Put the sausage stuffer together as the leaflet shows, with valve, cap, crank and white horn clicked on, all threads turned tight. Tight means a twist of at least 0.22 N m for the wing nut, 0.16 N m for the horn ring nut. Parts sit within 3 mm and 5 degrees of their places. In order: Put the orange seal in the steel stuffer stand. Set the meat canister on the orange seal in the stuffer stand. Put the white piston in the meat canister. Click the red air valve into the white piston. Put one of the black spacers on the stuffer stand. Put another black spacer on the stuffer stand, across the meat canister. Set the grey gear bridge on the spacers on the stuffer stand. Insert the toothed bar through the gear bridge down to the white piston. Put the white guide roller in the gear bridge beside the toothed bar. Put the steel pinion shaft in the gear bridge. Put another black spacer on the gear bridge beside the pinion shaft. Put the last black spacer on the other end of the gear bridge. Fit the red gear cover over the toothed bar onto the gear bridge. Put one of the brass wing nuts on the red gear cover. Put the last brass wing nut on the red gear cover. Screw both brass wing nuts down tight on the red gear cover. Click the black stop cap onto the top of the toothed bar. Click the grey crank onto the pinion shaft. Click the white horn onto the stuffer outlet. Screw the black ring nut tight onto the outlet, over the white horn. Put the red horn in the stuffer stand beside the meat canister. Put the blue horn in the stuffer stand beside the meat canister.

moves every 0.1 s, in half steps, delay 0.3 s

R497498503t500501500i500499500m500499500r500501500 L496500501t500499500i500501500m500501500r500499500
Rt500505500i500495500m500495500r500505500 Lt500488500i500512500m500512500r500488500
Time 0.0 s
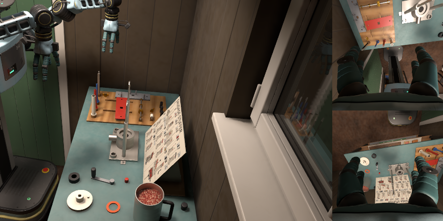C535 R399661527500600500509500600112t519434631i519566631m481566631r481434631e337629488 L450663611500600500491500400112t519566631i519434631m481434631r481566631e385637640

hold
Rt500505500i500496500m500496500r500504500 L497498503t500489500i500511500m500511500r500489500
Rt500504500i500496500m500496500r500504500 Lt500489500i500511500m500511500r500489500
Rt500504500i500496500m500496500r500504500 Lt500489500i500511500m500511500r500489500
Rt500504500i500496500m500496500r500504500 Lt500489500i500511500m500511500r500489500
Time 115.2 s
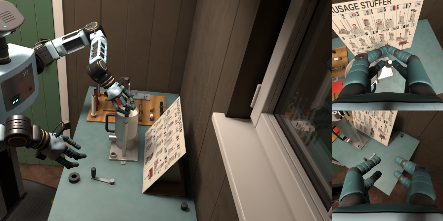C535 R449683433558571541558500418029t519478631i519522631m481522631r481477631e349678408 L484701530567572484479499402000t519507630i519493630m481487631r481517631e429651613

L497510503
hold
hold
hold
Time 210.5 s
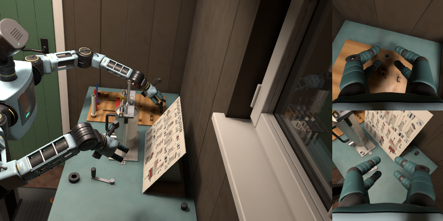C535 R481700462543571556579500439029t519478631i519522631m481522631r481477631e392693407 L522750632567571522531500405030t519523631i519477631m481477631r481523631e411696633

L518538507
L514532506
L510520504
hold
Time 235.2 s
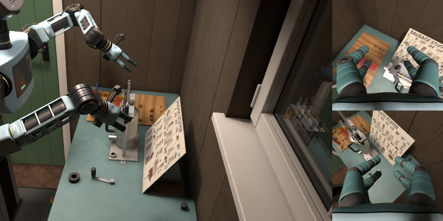C535 R481665462543571556579500439029t519478631i519522631m481522631r481477631e393659407 L474677589566568531552489415081t519549631i519452632m481452631r481548631e401641639

L485628586459442527500
L484630588459442527500
L484630588459442527500
L483630589461444526500
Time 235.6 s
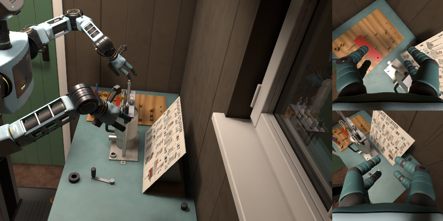C535 R481665462543571556579500439029t519478631i519522631m481522631r481477631e393660407 L471699603544584532577482439082t519549631i519452631m481451631r481548631e397649644

L485628589463448526500
L484628591466450523500e497532503
L484628588469456520500
L485622584473460516500
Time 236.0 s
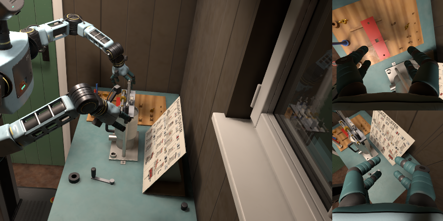C535 R481665462543571556579500439029t519478631i519522631m481522631r481477631e393660407 L469722617521595521595486472082t519549631i519451631m481451631r481549631e394657647

L487604571480470512500
L488582555487480507500
L492550534493488504500
hold
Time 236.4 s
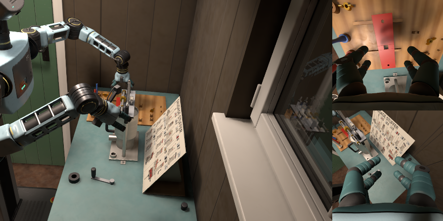C535 R481665462543571556579500439029t519478631i519522631m481522631r481477631e393660407 L466743632504600506600496501082t519549631i519451631m481451631r481549631e394663647

hold
hold
hold
hold
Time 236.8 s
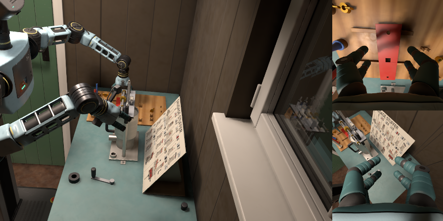C535 R481665462543571556579500439029t519478631i519522631m481522631r481477631e393660407 L465754639499600500599501510082t519549631i519451631m481451631r481549631e395668646

hold
hold
L499498499
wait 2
L499520499
L499542499499502499500
L499554499
L499552499
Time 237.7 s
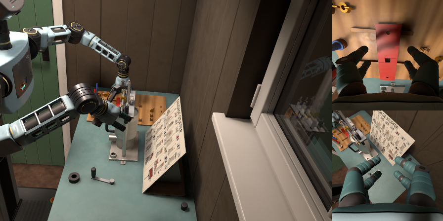C535 R481665462543571556579500439029t519478631i519522631m481522631r481477631e393660407 L465754639499600500599501511082t519549631i519451631m481451631r481549631e395668646

L499544499501500499500
L499536499
L499524499
L497512500
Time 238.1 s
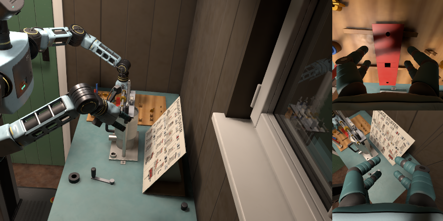C535 R481665462543571556579500439029t519478631i519522631m481522631r481477631e393660407 L465762639500600499600500510082t519549631i519451631m481451631r481549631e397671644

hold
hold
hold
Lt500495500i500504500m500504500r500496500
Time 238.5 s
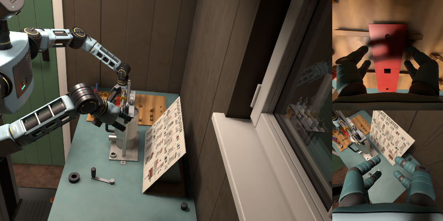C535 R481665462543571556579500439029t519478631i519522631m481522631r481477631e393660407 L465767639500600500600500510082t519549631i519451631m481451631r481549631e398673643

hold
Lt500495500r500496500
Lt500495500i500504500m500504500r500496500
Lt500495500i500504500m500504500r500496500
Lt500495500i500504500m500504500r500496500
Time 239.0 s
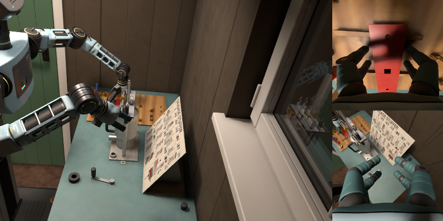C535 R481665462543571556579500439029t519478631i519522631m481522631r481477631e393660407 L465767639500600500600500510076t519546631i519454631m481454631r481546631e398673643

Lt500495500i500504500m500504500r500495500
Lt500499500i500504500m500504500r500495500
Lt500501500i500504500m500504500r500495500
Li500499500m500499500r500500499
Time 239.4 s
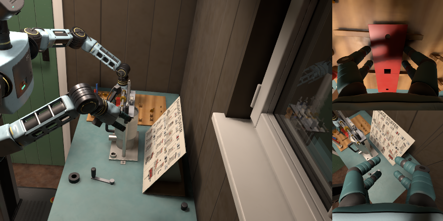C535 R481665462543571556579500439029t519478631i519522631m481522631r481477631e393660407 L465767639500600500600500510067t519540631i519458631m481458631r481542631e398673643

Lt500485498i500520497m500520497r500480497
Lt500471493i500540488m500540488r500460488
Lt500463488i500554477m500554477r500447477
hold
L499492499
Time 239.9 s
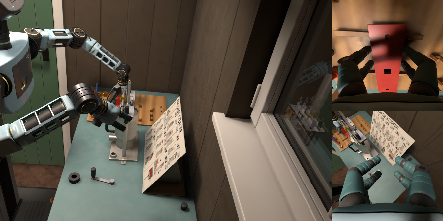C535 R481665462543571556579500439029t519478631i519522631m481522631r481477631e393660407 L465767639500600500599500510062t519538631i519460631m481460631r481539631e398673643

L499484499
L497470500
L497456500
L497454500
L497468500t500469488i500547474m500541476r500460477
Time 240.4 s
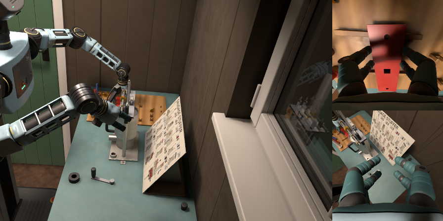C535 R481665462543571556579500439029t519478631i519522631m481522631r481477631e393660407 L465766639500600500599500510059t519536630i519461631m481461631r481537631e398673643

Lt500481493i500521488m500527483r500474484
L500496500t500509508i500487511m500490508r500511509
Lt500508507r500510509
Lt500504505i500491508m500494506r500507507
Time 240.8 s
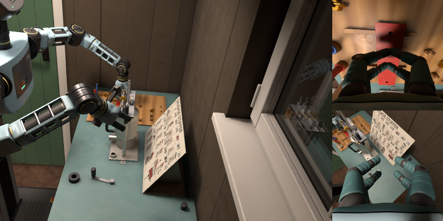C535 R481665462543571556579500439029t519478631i519522631m481522631r481477631e393660407 L465760639501600500600499510000t519509623i519500620m481495623r481504622e396670645

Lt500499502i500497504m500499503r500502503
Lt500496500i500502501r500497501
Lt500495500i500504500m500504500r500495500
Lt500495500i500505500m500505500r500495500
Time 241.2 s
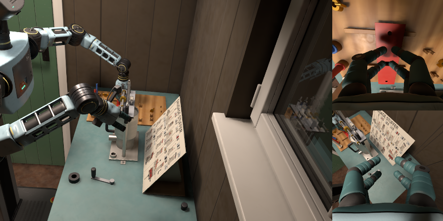C535 R481665462543571556579500439029t519478631i519522631m481522631r481477631e393660407 L465759639500600500599500510010t519515631i519490630m481487630r481512630e396670645

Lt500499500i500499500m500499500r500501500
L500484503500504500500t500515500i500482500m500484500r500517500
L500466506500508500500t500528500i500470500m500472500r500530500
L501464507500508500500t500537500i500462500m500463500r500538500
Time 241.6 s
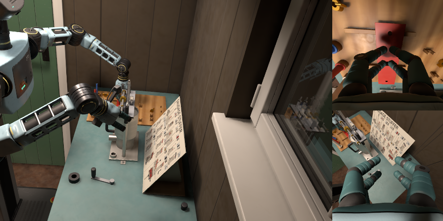C535 R481665462543571556579500439029t519478631i519522631m481522631r481477631e393660407 L465759639500600500600500510001t519510631i519492631m481490631r481508631e396670645

L500476503
hold
hold
hold
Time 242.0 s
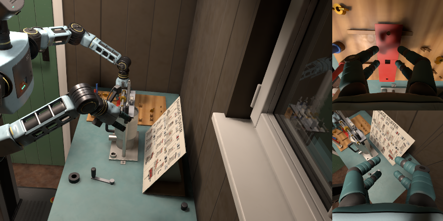C535 R481665462543571556579500439029t519478631i519522631m481522631r481477631e393660407 L465756639500600500600500507050t519534632i519468632m481468632r481532632e395669646

hold
L497520500
L499542499
L499552499
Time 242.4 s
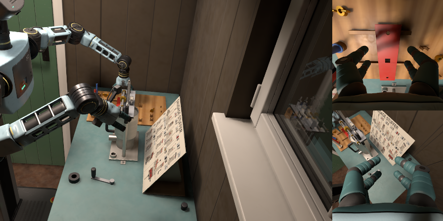C535 R481665462543571556579500439029t519478631i519522631m481522631r481477631e393660407 L466755639500600500600500506081t519549631i519452631m481451631r481549631e395668646

L499550499
L500542500
L497536500
L497524500
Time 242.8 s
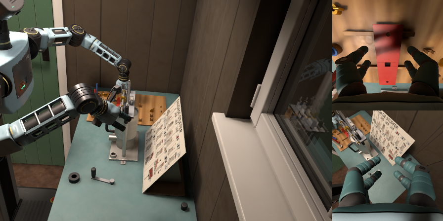C535 R481665462543571556579500439029t519478631i519522631m481522631r481477631e393660407 L466761639500600500600500506082t519549631i519452631m481451631r481549631e397671644

hold
hold
hold
hold
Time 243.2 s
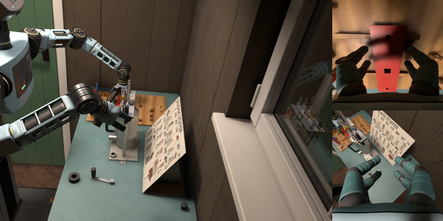C535 R481665462543571556579500439029t519478631i519522631m481522631r481477631e393660407 L466767639500600500600500506082t519549631i519452631m481451631r481549631e399674642

L497500500t500496500i500505500m500504500r500496500
hold
Lt500496500m500504500r500496500
L499500499t500496500i500505500m500504500r500496500
Lt500496500i500505500m500504500r500496500
Lt500495500i500505500m500505500r500496500
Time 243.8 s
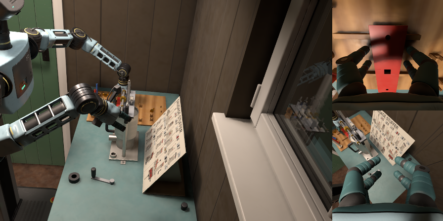C535 R481665462543571556579500439029t519478631i519522631m481522631r481477631e393660407 L466767639500600500600500506075t519546631i519455631m481454631r481546631e399674642

Lt500495500i500505500m500505500r500496500
Lt500495500i500505500m500505500r500495500
Lt500499500i500499500m500505500r500495500
Lt500501500i500499500m500500499r500495500
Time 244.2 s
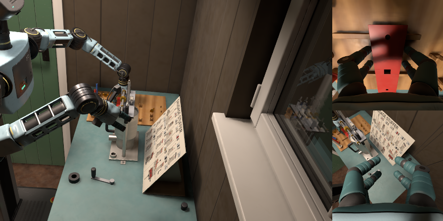C535 R481665462543571556579500439029t519478631i519522631m481522631r481477631e393660407 L466767639500600500600500506065t519541631i519460631m481458631r481542631e399674642

Lt500487498i500520497m500520497r500481497
Lt500472494i500542488m500540489r500461489
Lt500463488i500554476m500554477r500447476
hold
L499492501
L497484500r500449477
L497468500
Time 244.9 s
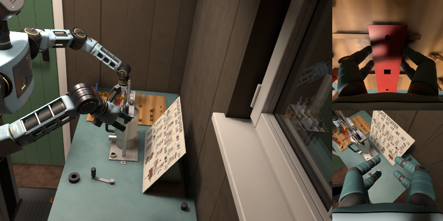C535 R481665462543571556579500439029t519478631i519522631m481522631r481477631e393660407 L466767639500600500600500506059t519537630i519462631m481462631r481537631e399674642

L499454499
L499454499
L497470500
L499482499
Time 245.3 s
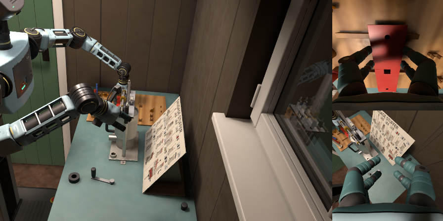C535 R481665462543571556579500439029t519478631i519522631m481522631r481477631e393660407 L466764639500600500600500506059t519537630i519462631m481462631r481537631e398673643

hold
hold
L497498500
hold
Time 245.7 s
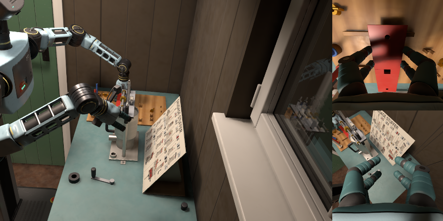C535 R481665462543571556579500439029t519478631i519522631m481522631r481477631e393660407 L466760639500600500600500506059t519537630i519462631m481462631r481537631e397671644

hold
hold
L497498500
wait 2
L493468482497520500500
L490436465496542499500
L491396444496566499500
L492372431494580500500
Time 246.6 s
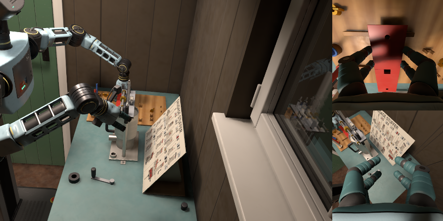C535 R481665462543571556579500439029t519478631i519522631m481522631r481477631e393660407 L466760639500600500600500506059t519537630i519462631m481462631r481537631e397671644

L495356422494590500500
L501350419494594500500e504454501
L505350418496596499500e514452491
L508352415496596499500
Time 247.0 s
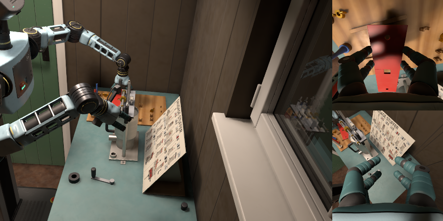C535 R481665462543571556579500439029t519478631i519522631m481522631r481477631e393660407 L465746632501600498597499476059t519537630i519462631m481462631r481537631e393666647

L508358412496594499500
L510360409496594499500
L512366405497596497500
L513370404497596497500
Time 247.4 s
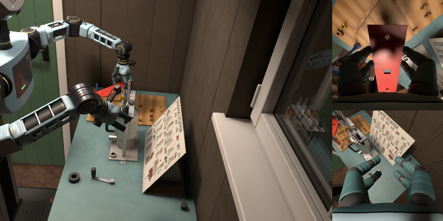C535 R481665462543571556579500439029t519478631i519522631m481522631r481477631e393660407 L466722618500600496571497429059t519537630i519462631m481462631r481537631e394658647

L515376399497596497500
L515382397497594497500
L516390392499594496500
L516398390499594496500e560452416
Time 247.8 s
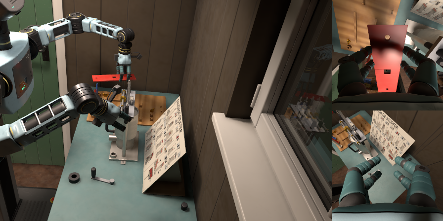C535 R481665462543571556579500439029t519478631i519522631m481522631r481477631e393660407 L468700603500600495523495403059t519537630i519462631m481462631r481537631e401652642

L516408387501594496500e557454407
L517414385501594496500e553454398
L517426382501594496500e548458388
L519436378501594496500e540456379
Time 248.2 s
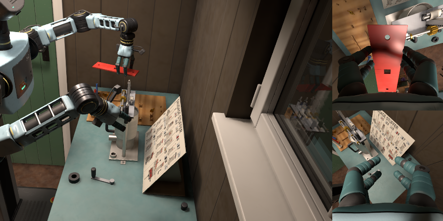C535 R481665462543571556579500439029t519478631i519522631m481522631r481477631e393660407 L471682586499600495469495405059t519537630i519462631m481462631r481537631e410645631

L519450375501594496500e531460371
L519466375504592496500e524470364
L517488385504586496500
L516512401506574497500
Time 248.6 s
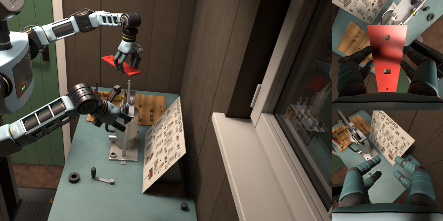C535 R481665462543571556579500439029t519478631i519522631m481522631r481477631e393660407 L475669566498600496424496435059t519537630i519462631m481462631r481537631e419637613

L512536431506554497500
L507548459503534497500
L501540484501518499500
L497522497
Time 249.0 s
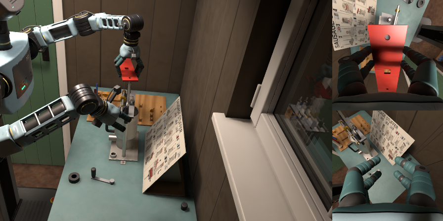C535 R481665462543571556579500439029t519478631i519522631m481522631r481477631e393660407 L479665546498600500402498480059t519537630i519462631m481462631r481537631e422634592

hold
hold
hold
hold
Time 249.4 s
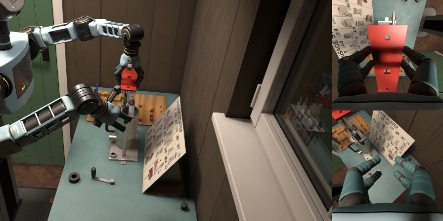C535 R481665462543571556579500439029t519478631i519522631m481522631r481477631e393660407 L480672541499600501400499496059t519537630i519462631m481462631r481537631e424637588

hold
hold
L496498507
L496496507501500499500
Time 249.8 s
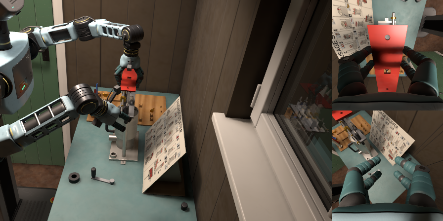C535 R481665462543571556579500439029t519478631i519522631m481522631r481477631e393660407 L480672540499600501400499496059t519537630i519462631m481462631r481537631e424637588

hold
hold
hold
L497500500501498499500
